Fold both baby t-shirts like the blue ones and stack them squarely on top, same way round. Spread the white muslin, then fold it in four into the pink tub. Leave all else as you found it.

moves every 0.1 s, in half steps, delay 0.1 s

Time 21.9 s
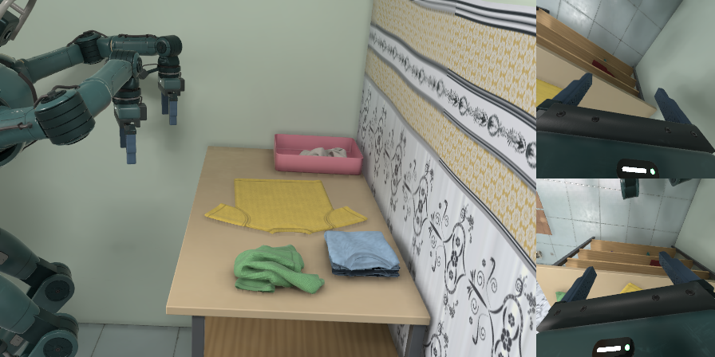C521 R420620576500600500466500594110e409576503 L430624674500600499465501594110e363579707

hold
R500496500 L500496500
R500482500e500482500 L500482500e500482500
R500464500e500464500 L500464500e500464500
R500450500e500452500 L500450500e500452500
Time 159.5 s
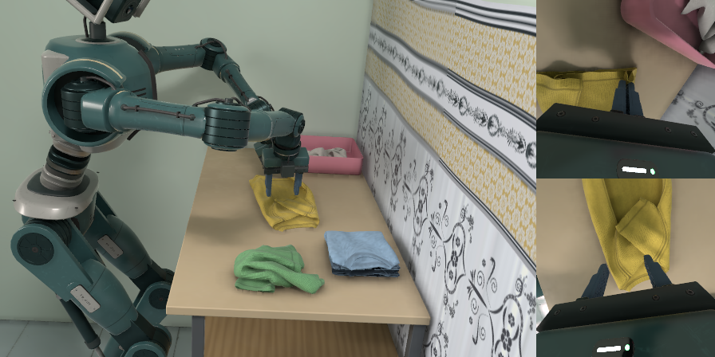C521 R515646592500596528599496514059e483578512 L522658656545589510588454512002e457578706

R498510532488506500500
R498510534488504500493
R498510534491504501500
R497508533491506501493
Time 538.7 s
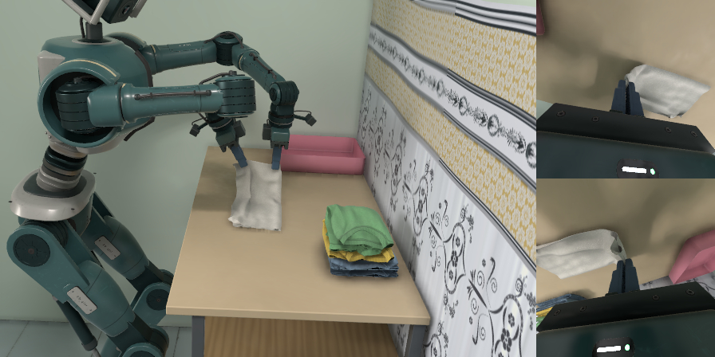C521 R490639622545588516497484599002e484572544 L511640623496599513503513401003e472568678

R500486469507500500500 L500484469506502499500
R500488469507502500500 L500486469506500499500
R500490469506502499500 L500490469506500499500
R499494468506500499500 L502494468506502499500
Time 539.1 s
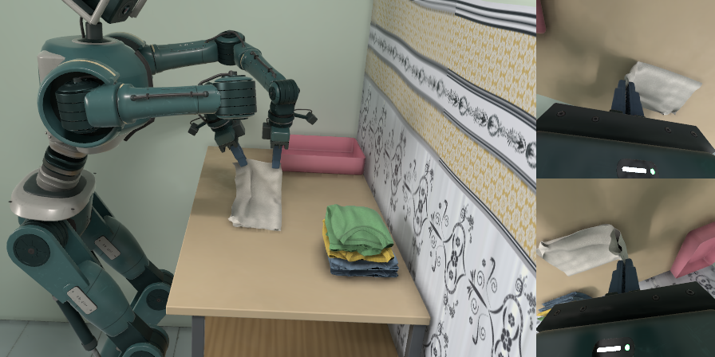C521 R490636615546587520498479598002e485570536 L511637617497598517503517402003e475567671

R500498469506500499500 L500498469508502498500
R500500469507502500500 L499500468506500499500
R499502468507502500500 L499504468506500499500e505494462
R499504468506500499500 L500504469
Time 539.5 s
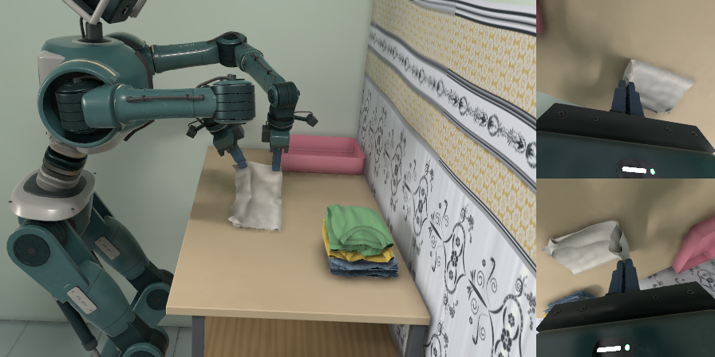C521 R490635609547585524498474597002e484570527 L511637610498598522503522402003e476566663

R499506468506500499500 L501506467504502500500
R499508468504502500500 L499510468504502500500
R499510468505502501500 L499512468506502499500
R499514468507500500500 L500512469505500497500
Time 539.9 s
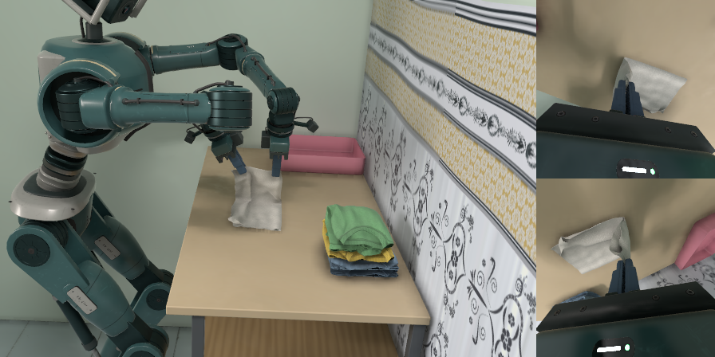C521 R489637602547584527498470595002e483572518 L511638603498597525502525403003e477567655

R499516468506500499500 L501514467505500497500
R501518467506502499500 L501518467
R502520468507502500500 L501522467504502500500
R500522469507500500500 L500522469506502499500
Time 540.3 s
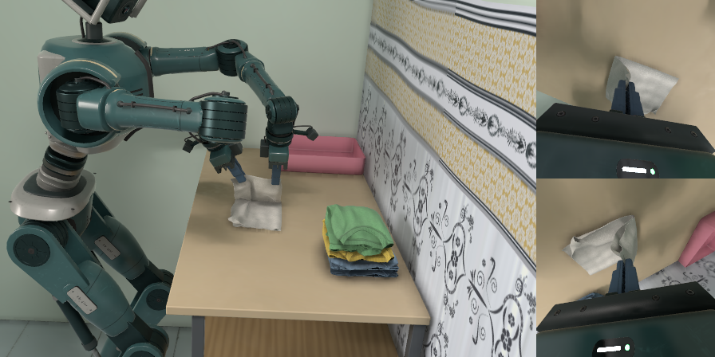C521 R489640595548582531499466594002e481575509 L511641596499596528502528404003e478569646

R499524468506500499500 L499524468
R498528466504500500500 L498528466503502498500
R499524472504502500500 L499524472503502498500
R500516484 L500516484
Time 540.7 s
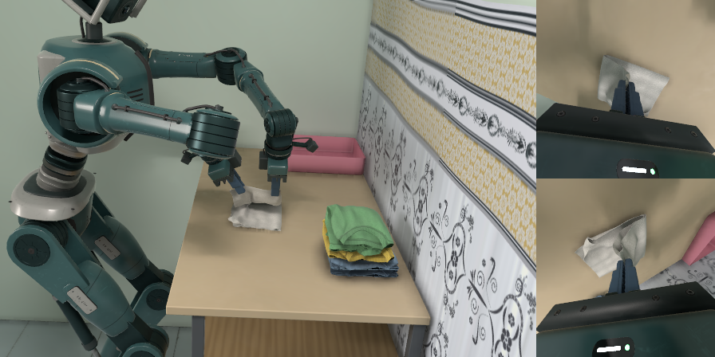C521 R489645589548581534499462592002e477579500 L511647589501595532501532405003e478573638

hold
hold
hold
hold
R501502497502500499500 L500504496502500499500
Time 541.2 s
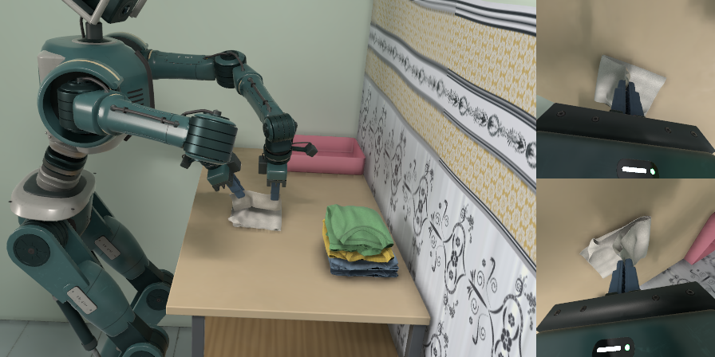C521 R489646587548581534500461592002e476581498 L511648588501595532501532405003e477575635

R500506493 L500508493504500500500
R500512488503500501500 L500512488
R500514488504500500500 L499512487503500501500
R502516487 L501514486503500498500
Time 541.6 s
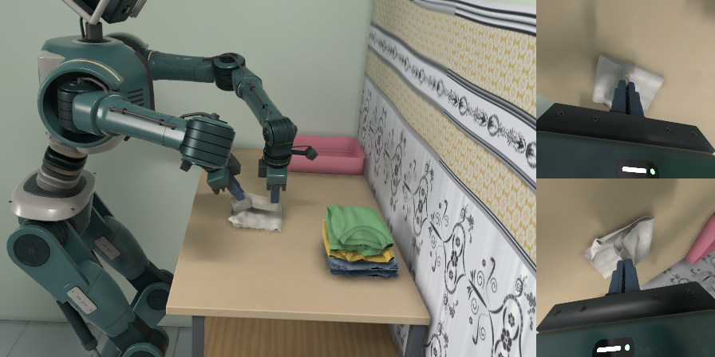C521 R489648586548580535500460592002e475582496 L511650587501594534501534406003e477576632

R501516486 L500516484503500498500
R501516486503500501500 L500516484503500498500
R501516486504500500500 L500518484e492508472
R500516484 L500516484504500500500
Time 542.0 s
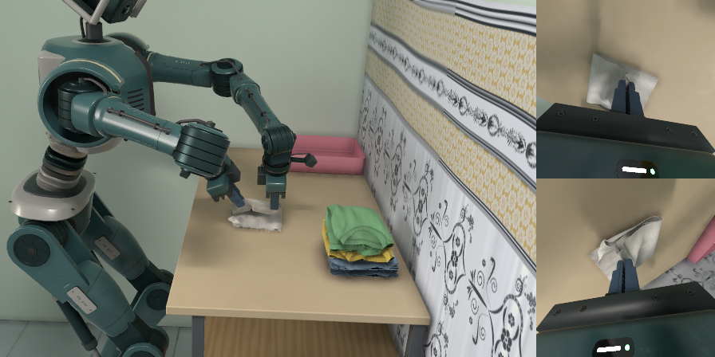C521 R489651583549579537499458591002e472584493 L511653584502593537501537407003e476579627

R500516484502500499500 L500516484
R500516488503500498500 L498516485504502500500
R500514488 L499514487
R500512488503502501500 L500512488503500498500
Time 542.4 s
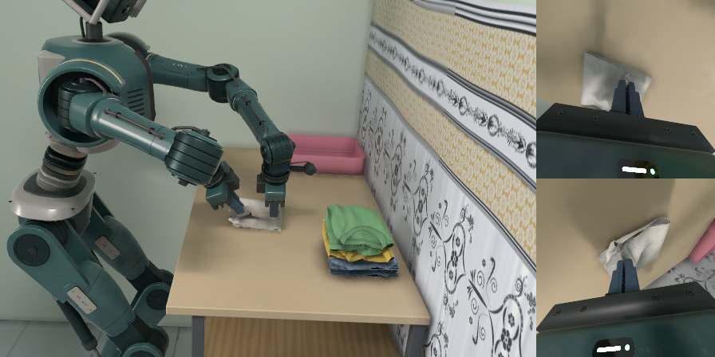C521 R489655580550578539499456590002e470587489 L510656580502592539501539408003e473582621

R501510490503500501500 L500510493
L500506496
hold
hold
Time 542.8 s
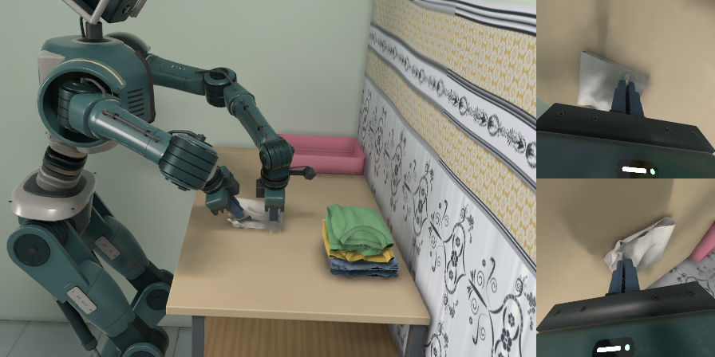C521 R489656578549577540499455589002e468588487 L510658579503591540501540408003e472584618

hold
L500500500501500502500
R500500500502500499510 L500500500501500502505
R500500500502500499507 L501500497e497510499
R499498498500500500506 L501498497500500500508e499510503
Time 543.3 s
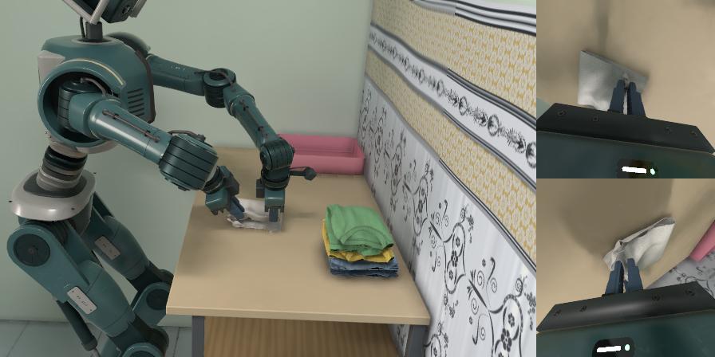C521 R489656578550577540499454589012e467588487 L510658579502591541501541409007e472584617

R501498497 L501498497e499512503
R500498496500500500509 L501498497499500498507e503510501
R500498496 L501498497e502508499
R500498496500500500508 L501498497500500500508e499510498
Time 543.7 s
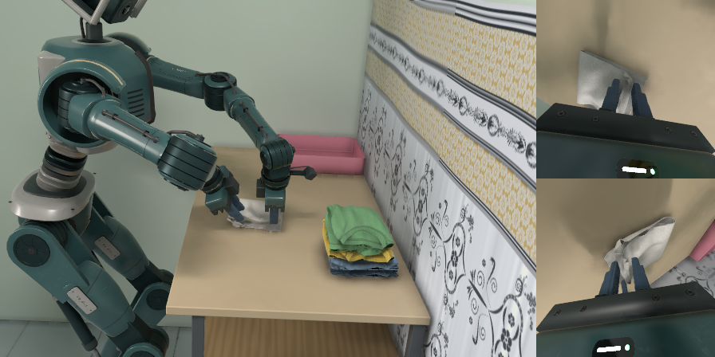C521 R489656578550577540499454589022e467588486 L511657578503591540501540408022e472586618

L500498496e498514497
R501498497 Le498512501
R501498497
L500500500
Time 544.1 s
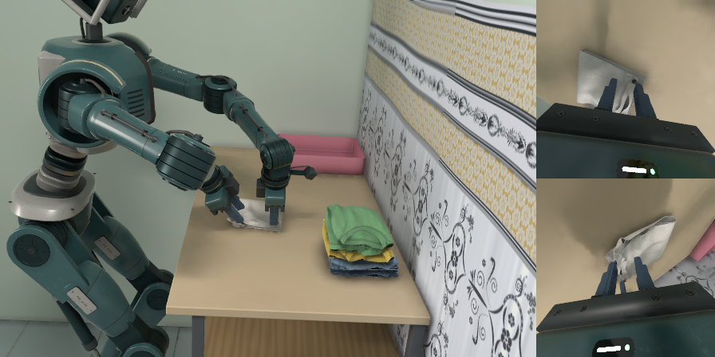C521 R489656577550577540499454589030e466588485 L510657578502591540501540409030e471589618

hold
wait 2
R501500495 L501500495496500500500
R500498488 L500498488492500498500
R501496486 L500496488490500499500
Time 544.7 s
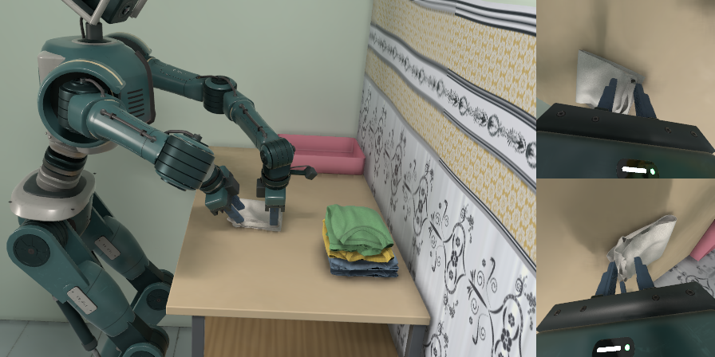C521 R489656576550577540499454589030e466588485 L511657577502592539501539408030e471589618

R501494486 L500496488488500500500
R500494488 L502496492488500500500
R500494488 L500494493488500500500
R501492490 L499490494488500500500
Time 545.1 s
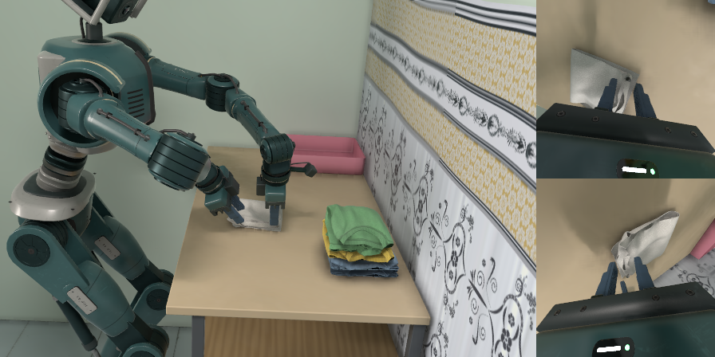C521 R489654574550577540499454589030e464587482 L511656574503595531501531405030e473588621

R499488491497500499500 L499488494488500500500
R498484492496500500500 L499484494488500500500
R496482490 L500482496488500500500
R498480492497500499500 L498480497488500500500
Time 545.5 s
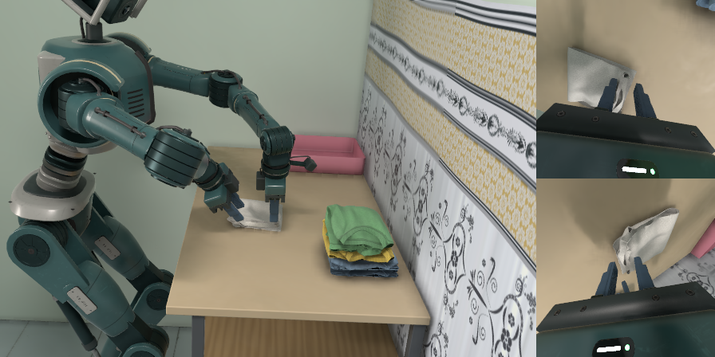C521 R489652572549578539499456590030e462584480 L510653573503597523501523403030e475587626

R498478492497500499500 L497478499490500499500
L497484499
L500494500498500501500
R500500500
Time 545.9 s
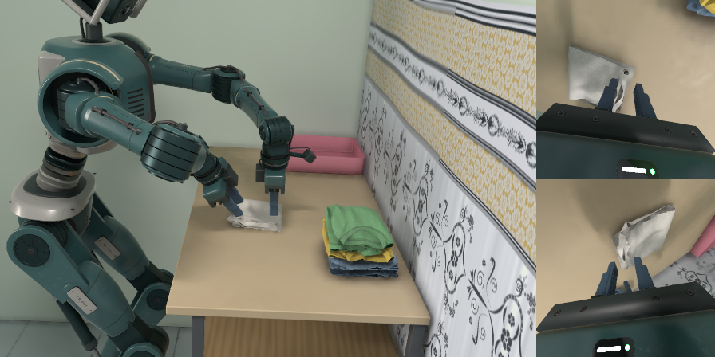C521 R488648571550578538499457590030e461582479 L510650573503598518501518402030e476585630

hold
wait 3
R503498501
hold
hold
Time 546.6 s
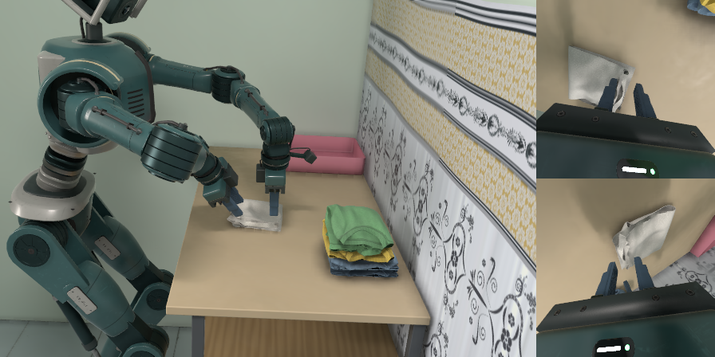C521 R489648571550578538499457590030e461582479 L510650573503598518501518402030e476585630

hold
R498492489497500502504 L496490516496500500503
R497486480496500505506 L494484532491502501500
R499480475494498506500 L493480542490502499500
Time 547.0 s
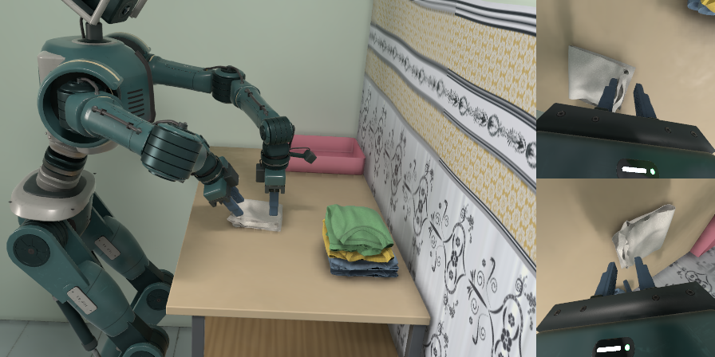C521 R489648570549579537499458591034e461581479 L510649574503599517501517401033e477585632

R498482473494498506500e479470480 L491484538490502499500
R498480473494498506500e478470479 L492488537491500501500
R496480474496498505504e475476482 L492490537491500501500
R497480472496498505500 L491494536491502501503
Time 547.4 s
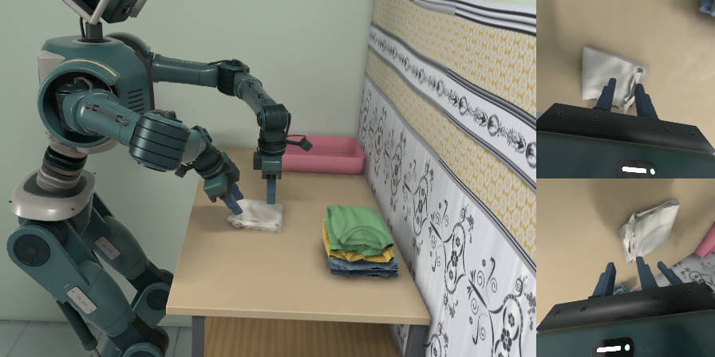C521 R488644565545582535500461592036e456575475 L508646582504599509500509400033e478583646

R496480470494498506503 L492496533491502501500
R496480470490496511500 L491500531489502502500
R496478470488496515503 L491502531489502502500
R497478469486498516500 L491504531491502501500
